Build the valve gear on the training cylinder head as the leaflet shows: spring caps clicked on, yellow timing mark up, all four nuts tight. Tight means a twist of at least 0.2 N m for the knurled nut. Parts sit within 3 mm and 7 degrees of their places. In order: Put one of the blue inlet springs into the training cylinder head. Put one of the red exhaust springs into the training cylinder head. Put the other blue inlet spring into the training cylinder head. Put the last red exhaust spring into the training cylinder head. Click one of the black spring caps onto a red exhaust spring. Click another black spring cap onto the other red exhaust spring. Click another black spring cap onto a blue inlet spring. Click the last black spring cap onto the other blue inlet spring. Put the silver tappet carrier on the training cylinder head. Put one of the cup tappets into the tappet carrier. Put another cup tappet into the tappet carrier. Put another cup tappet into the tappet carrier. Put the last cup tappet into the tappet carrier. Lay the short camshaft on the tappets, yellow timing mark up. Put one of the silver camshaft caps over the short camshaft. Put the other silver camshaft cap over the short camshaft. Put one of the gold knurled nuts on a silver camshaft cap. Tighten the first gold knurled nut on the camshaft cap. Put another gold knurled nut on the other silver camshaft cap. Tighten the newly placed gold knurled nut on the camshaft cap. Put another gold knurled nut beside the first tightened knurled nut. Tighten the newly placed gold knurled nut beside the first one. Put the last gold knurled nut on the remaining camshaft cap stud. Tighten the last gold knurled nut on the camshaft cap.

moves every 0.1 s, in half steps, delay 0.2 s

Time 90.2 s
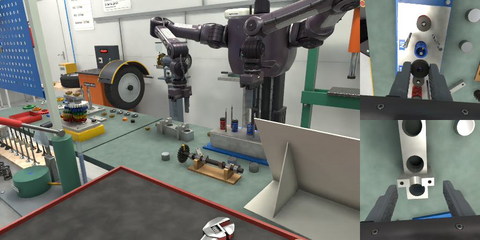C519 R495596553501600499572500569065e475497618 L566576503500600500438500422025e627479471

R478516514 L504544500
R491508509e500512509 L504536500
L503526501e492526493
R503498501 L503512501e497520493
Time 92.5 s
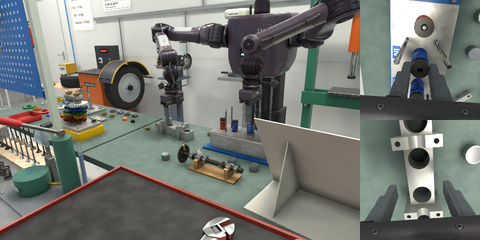C519 R487604559500600500574500568065e476503625 L566590503500600500438500421025e623488469

R503508501e498512496 L503502501
R503510501e498516496 L503502501
R503510501 L503502501
R503508501 L503504501
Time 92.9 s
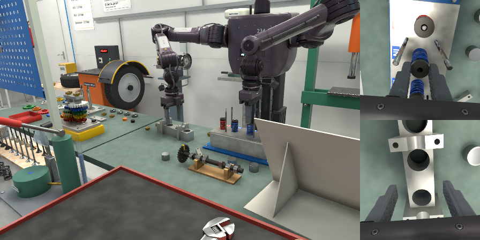C519 R487606559500600500573500568065e475505625 L566591503500600500438500421025e622489469

R503510501 L503504501
R503510501 L503502501
R504510500 L503502501
R504508500 L503504501
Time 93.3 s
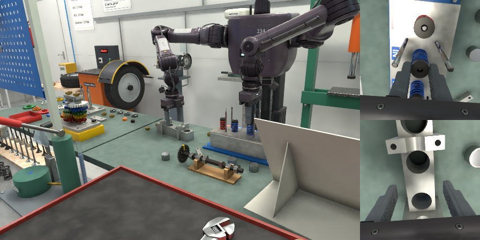C519 R487609560500600500574500568065e475506625 L566592503500600500438500421025e622489469

R503508501e498512496
R503510501e498518496 L503502501
R501510502 L503502501
R500510500 L503504501
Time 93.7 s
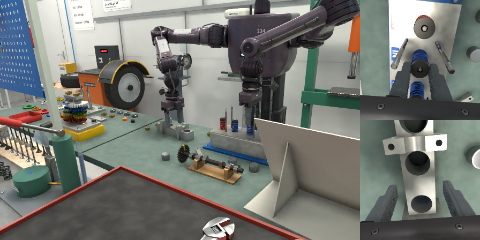C519 R488611559500600500573500568065e475508624 L566593503500600500438500421025e622490469

R503510501 L503504501
R504508500 L503504501
R503508501
R503510501 L503506501
